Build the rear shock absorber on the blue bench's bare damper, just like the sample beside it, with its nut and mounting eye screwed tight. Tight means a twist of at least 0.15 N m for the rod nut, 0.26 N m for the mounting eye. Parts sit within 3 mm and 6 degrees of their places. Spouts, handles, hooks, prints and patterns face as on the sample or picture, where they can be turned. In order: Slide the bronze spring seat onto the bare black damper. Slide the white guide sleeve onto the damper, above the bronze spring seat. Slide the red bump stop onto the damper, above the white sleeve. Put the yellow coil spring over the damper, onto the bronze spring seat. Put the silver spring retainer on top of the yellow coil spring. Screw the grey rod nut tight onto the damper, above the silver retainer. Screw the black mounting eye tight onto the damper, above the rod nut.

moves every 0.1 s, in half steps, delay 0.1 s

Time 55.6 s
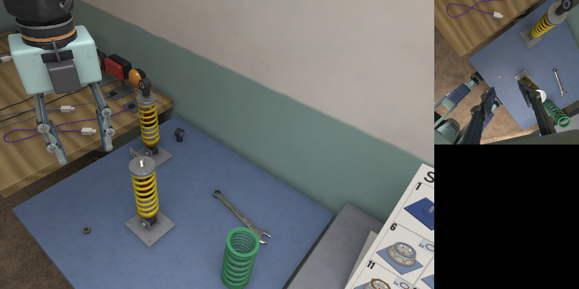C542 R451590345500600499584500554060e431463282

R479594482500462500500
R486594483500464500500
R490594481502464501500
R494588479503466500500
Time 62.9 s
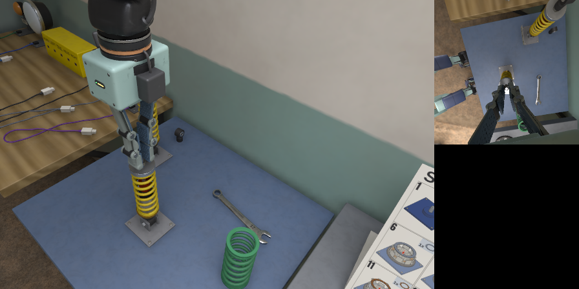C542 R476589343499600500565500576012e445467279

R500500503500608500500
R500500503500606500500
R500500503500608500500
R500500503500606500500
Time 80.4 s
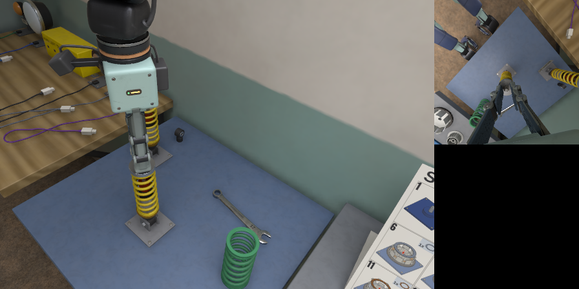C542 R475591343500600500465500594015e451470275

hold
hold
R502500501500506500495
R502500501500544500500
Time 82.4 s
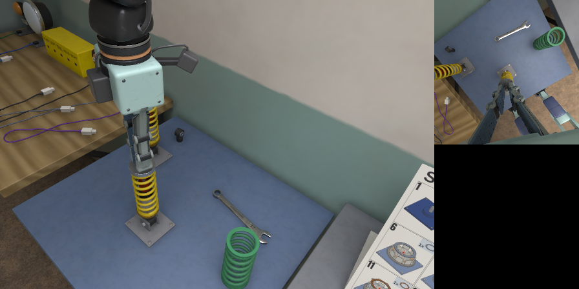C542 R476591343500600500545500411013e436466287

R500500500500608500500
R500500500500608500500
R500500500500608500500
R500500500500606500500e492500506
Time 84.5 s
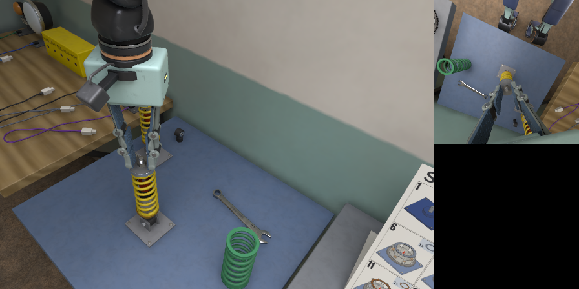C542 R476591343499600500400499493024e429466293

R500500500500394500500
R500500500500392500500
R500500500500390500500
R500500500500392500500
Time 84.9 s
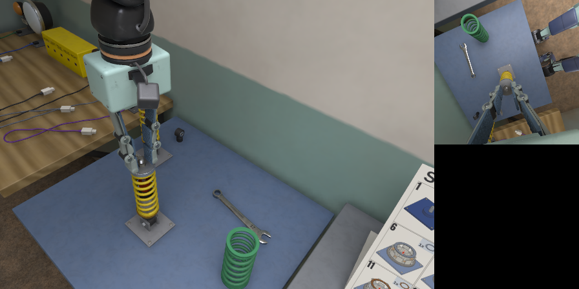C542 R476591343499600500435499424024e432466291

R500500500502392501500
R500500500502392501500
R500500500500394500500
R499500502500392500500e518500484
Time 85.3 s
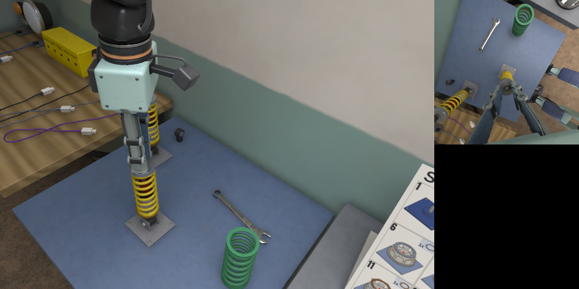C542 R476591343499600500510500401024e434466289

R500500500500392500500
R501500498500392500500
R500500500500392500500
R500500500500392500500
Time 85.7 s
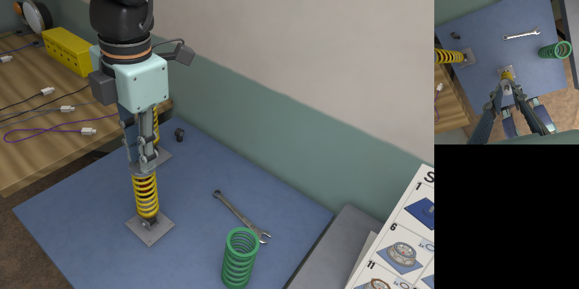C542 R476591343500600500578500438024e438466286

R500500500500392500500
R499500502502392501500
R500500500500392500500
R500500500500392500500
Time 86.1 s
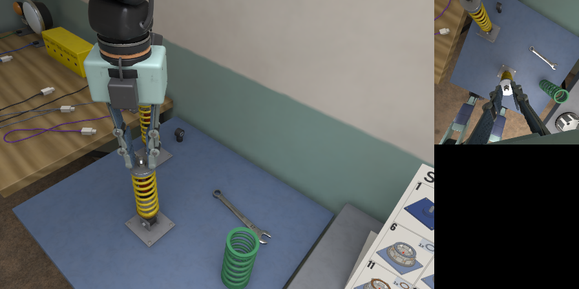C542 R476591343500600500599500514024e441466283

R499500502500392500500
R500500500500392500500
R500500500500392500500e527508481
R500500500500392500500
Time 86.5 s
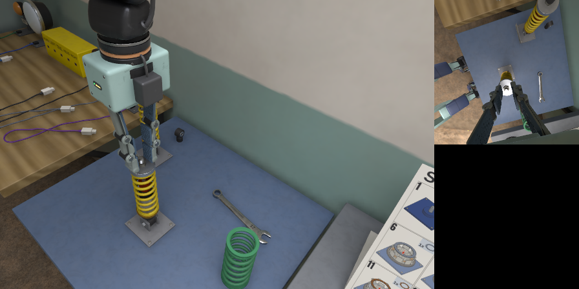C542 R476591343500600500559500581024e445467281

R500500500500392500500
R500500500500392500500
R500500500502416501500
R500500500502460501500
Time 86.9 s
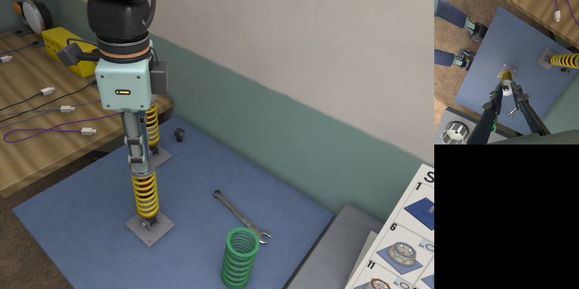C542 R476591343500600500481500598024e450469276

R500500500500490500500
hold
hold
R500500500500502500485
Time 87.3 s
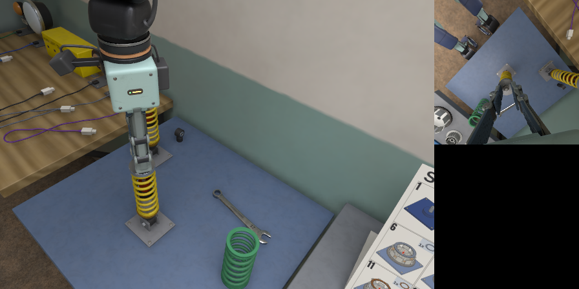C542 R476591343500600500464500593024e452470275

hold
R500500500500500500500
hold
R499500502
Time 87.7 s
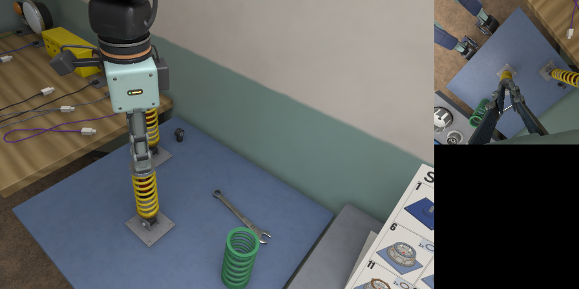C542 R476591343500600500465500593013e452470275

hold
R499500502500524500495
R499500502500566500504
R499500502500598500500
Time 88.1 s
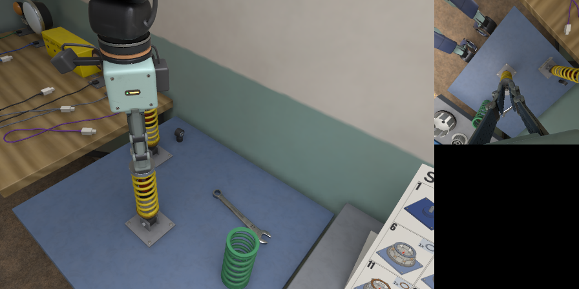C542 R476591343500600500477500597013e451469276

R499500502500608500500
R499500502500608500500
R499500502500608500500
R499500502500608500500
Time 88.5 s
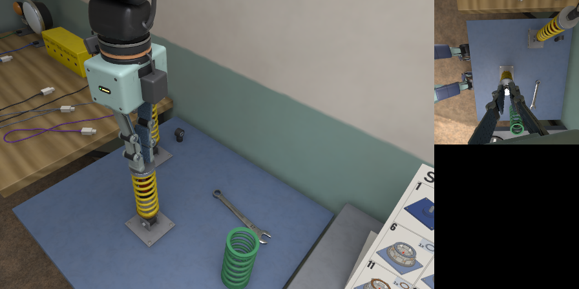C542 R476591343500600500553500585013e446468279

R499500502500610500500
R500500503500610500500
R500500503500610500500
R500500503500608500500
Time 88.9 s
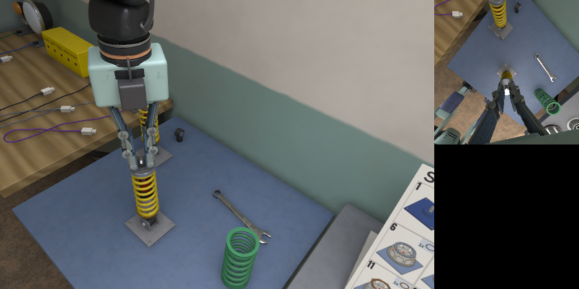C542 R476591343500600500598500521013e442467283

R500500503500610500500
R500500503500608500500
R500500503500608500500
R500500503500610500500
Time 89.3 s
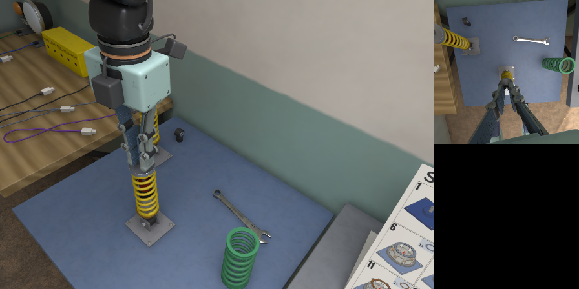C542 R476591343499600500583500444013e438466285

R502500501500610500500
R502500501500610500500
R502500501500608500500
R502500501500608500500
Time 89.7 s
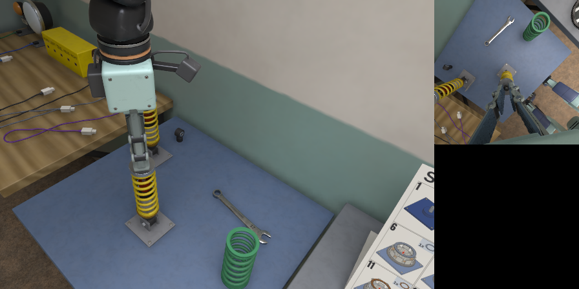C542 R476591343499600500516500401013e435466288

R502500501500608500500
R502500501500608500500e492500506
R502500501500608500500
R502500501500608500500
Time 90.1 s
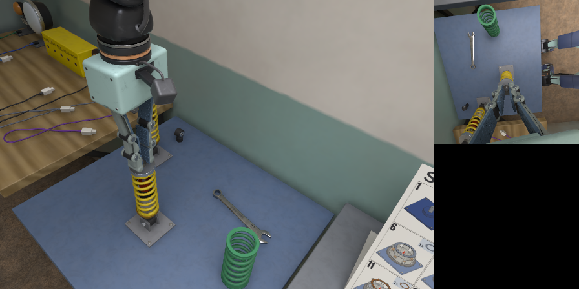C542 R476591343500600500440500420013e432466290

R501500498500608500500
R501500498499608502500
R501500498499608502500
R500500500500584500500
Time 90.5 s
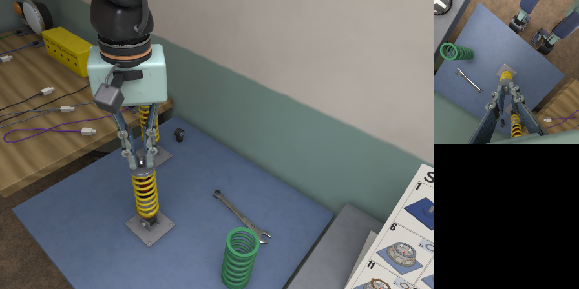C542 R476591343499600500401499487013e429466292

R500500500500500500500
hold
hold
hold
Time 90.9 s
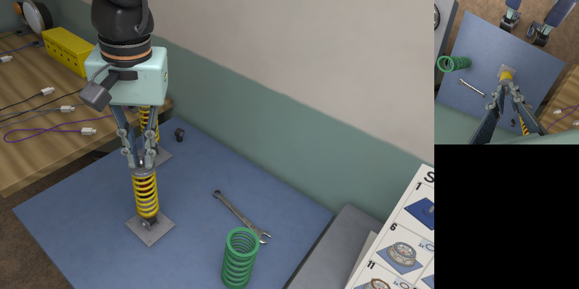C542 R476591343499600500400499498013e429466293

hold
R500500500500500500490
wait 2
R500500500500506500500
R500500500500516500500
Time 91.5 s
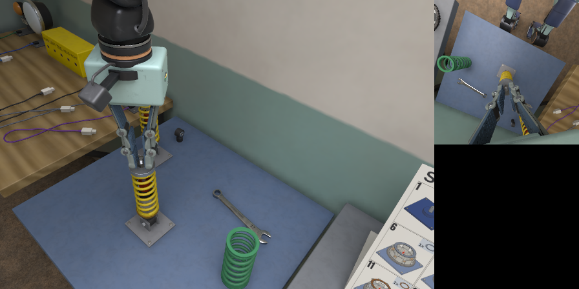C542 R476591343499600500400499498013e429466293

R500500500500518500500
hold
R500500500500504500500
hold
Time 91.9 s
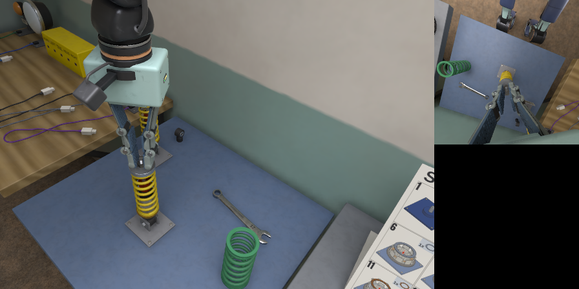C542 R476591343499600500400499507013e428466293

hold
R500500500500510500500
R500500500500526500500
R500500500500526500500
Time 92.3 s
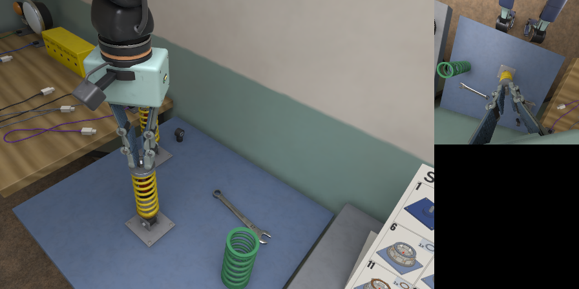C542 R476591343499600500400499510013e428466294

R500500500500514500500
hold
hold
R500500500500520500500
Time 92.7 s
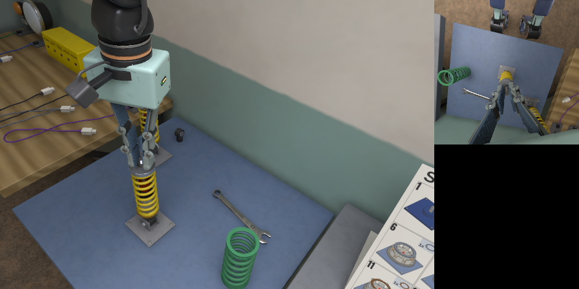C542 R476591343499600500402499521013e428466294

R500500500500538500500
R500500500500530500500
hold
hold
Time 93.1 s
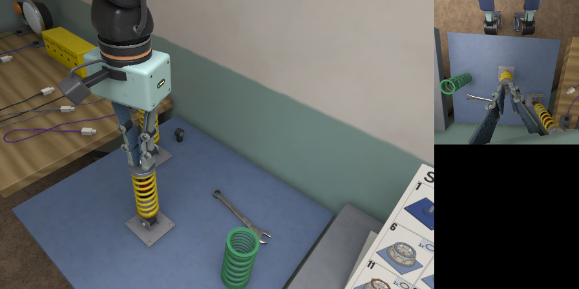C542 R476591343499600500407499537013e427466294

R500500500500502500526
hold
hold
hold
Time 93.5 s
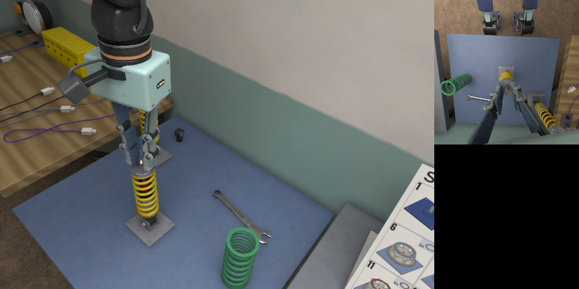C542 R476591343499600500408499538026e427466295

hold
hold
R500496500
R500472500500490500500
R502442501500480500500
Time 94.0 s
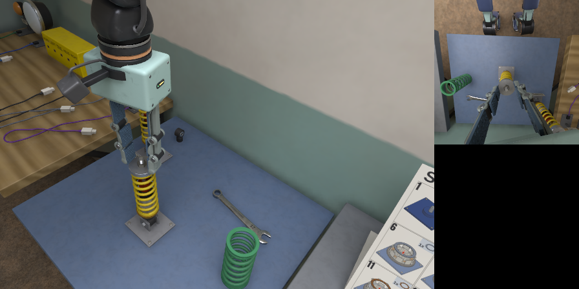C542 R476591343499600500408499539039e427466294

R509416508498472499500
R516404516498468499500
R520408532500466500500
R523420548499466502500
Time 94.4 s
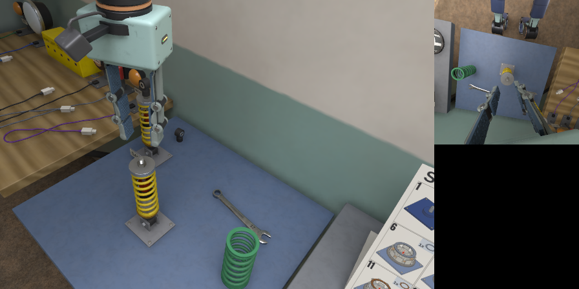C542 R478574345500600500402500520039e424463288

R526440566499466502500
R529460581500468500500
R530486592500466500500
R527508601500464500500
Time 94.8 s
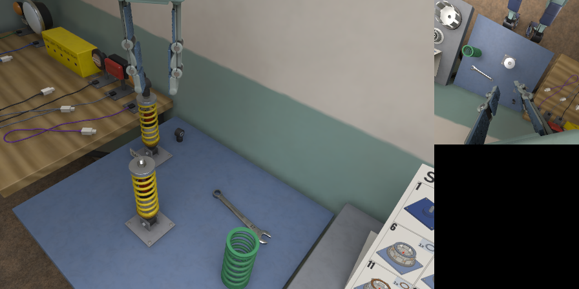C542 R483560358500600500400500496039e427466294

R525530601500464500500
R519544596500464500500
R514560590502464501500
R509570586503464500500
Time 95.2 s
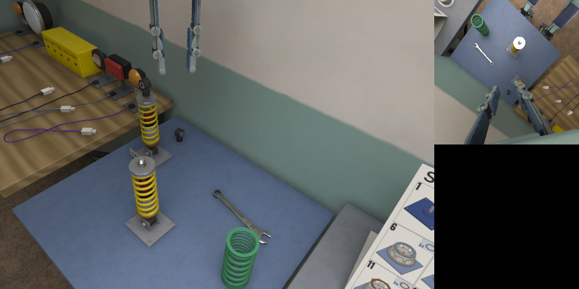C542 R488565379499600499405499469039e436478311

R507578579503464500500
R503582571501466498500
R499590564501466498500
R494594557503464500500
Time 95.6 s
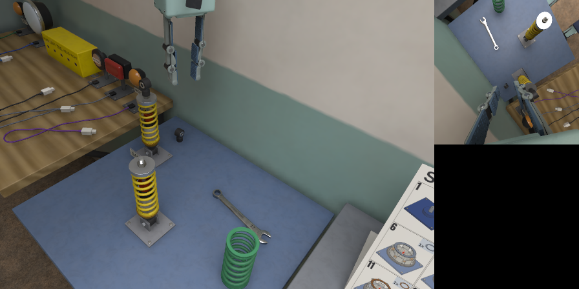C542 R490581396499600499416498446039e443494324

R489598551503464500500
R488600545503464500500
R485600540501466498500
R483596533501470498500
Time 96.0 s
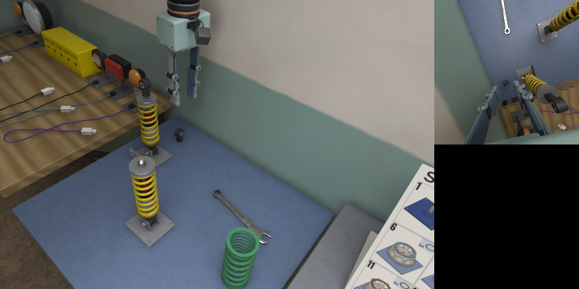C542 R488601407499600499434499425039e446510333

R484580523503480500500
R488556514
R494530508
hold
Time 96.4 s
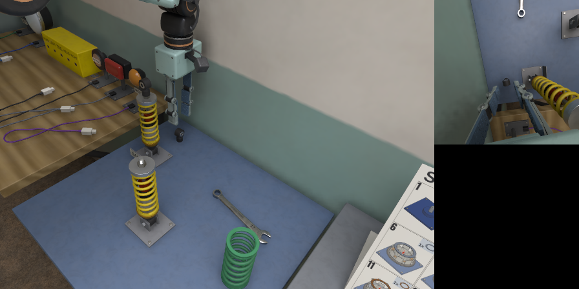C542 R484618412499600499446499416039e446521338

hold
hold
hold
R501518498500502500500
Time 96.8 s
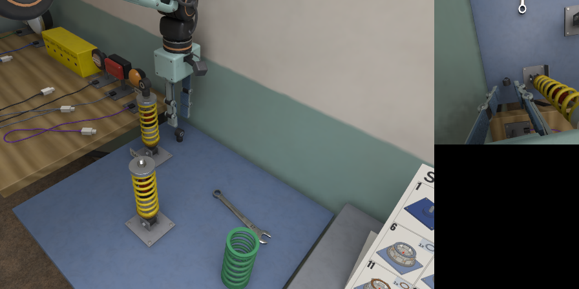C542 R484620412500600500446500416039e446522338

R501538498
R500552500500502500500
R500550500500502500500
R500540500
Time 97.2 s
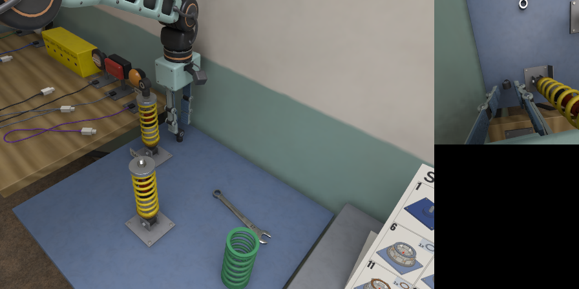C542 R484626412499600500445500417039e447525339

R500526500
R500512500
R500504500
hold
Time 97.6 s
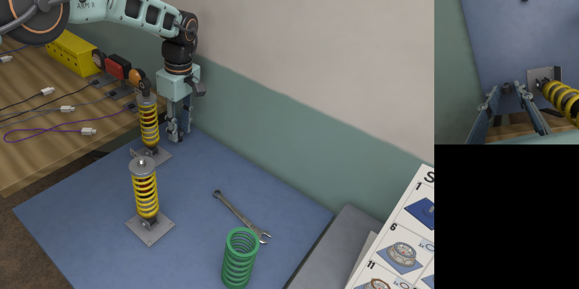C542 R484633412499600500444500417039e447529340

hold
R500500500500500500479
hold
hold
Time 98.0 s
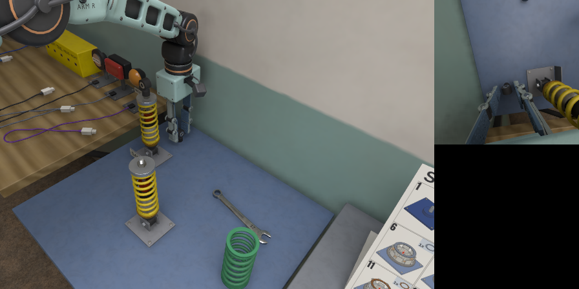C542 R484633412499600500444500417033e447529340

hold
hold
hold
R500498500500498500494
R500486500500490500500
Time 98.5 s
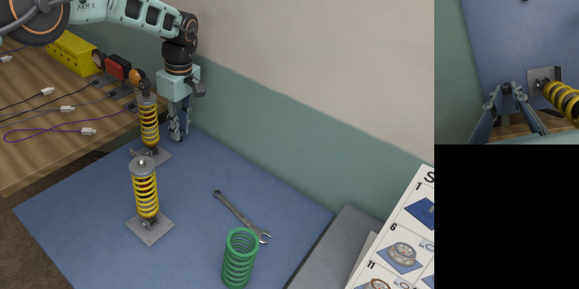C542 R484633412499600500444500417023e447529340

R500470500500482500500
R500458497500472500500
R501452496500466500500
R501450496500464500500
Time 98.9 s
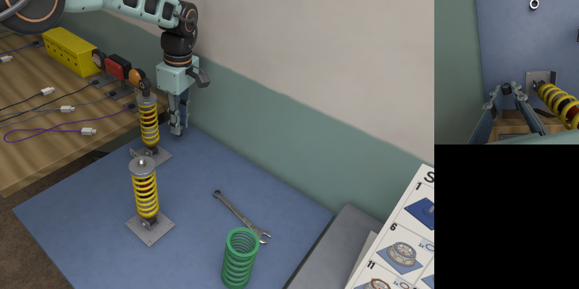C542 R484626412500600500459500409023e447526339

R501452493500462500500
R501454490500462500500
R502452488499464502500e508468481
R500454487499464502500e510470482
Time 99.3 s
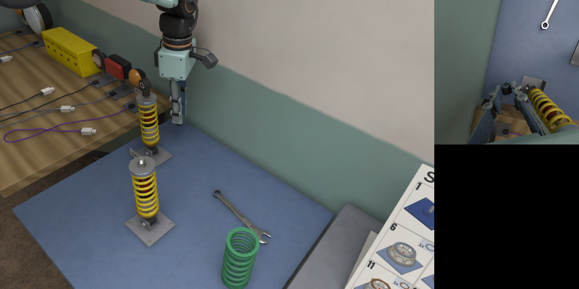C542 R484616410500600500485500401023e448518336

R502454486500462500500e508466481
R501454483500462500500
R504454483500464500500
R501456483499464502500
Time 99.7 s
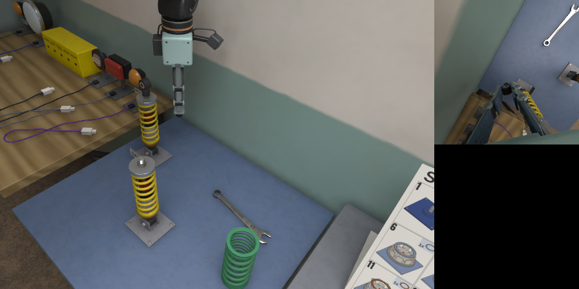C542 R485606407500600500514500401023e449510331

R503456481497464500500
R502456478500464500500
R501458477500462500500
R504458477500462500500
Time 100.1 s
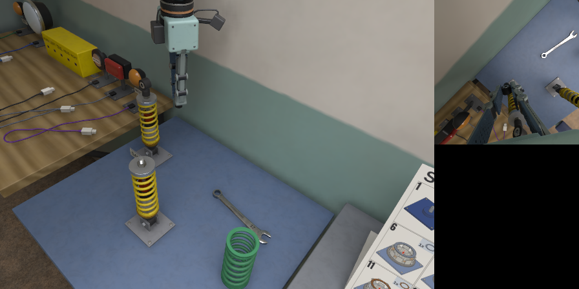C542 R485597403500600500540500408023e450503327

R502458478499464502500
R502458476499464502500
R503460474500462500500
R502460473500462500500
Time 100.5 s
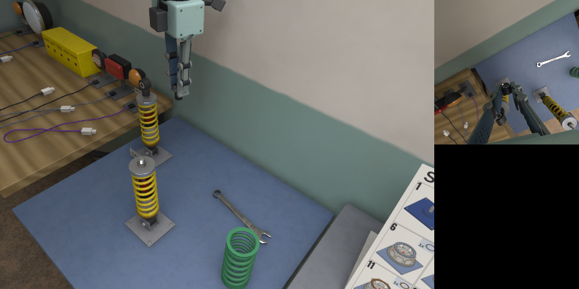C542 R486588398499600500564500423023e450496321

R502460473500464500500
R502462470499464502500
R502464470499464502500
R503464471500464500500
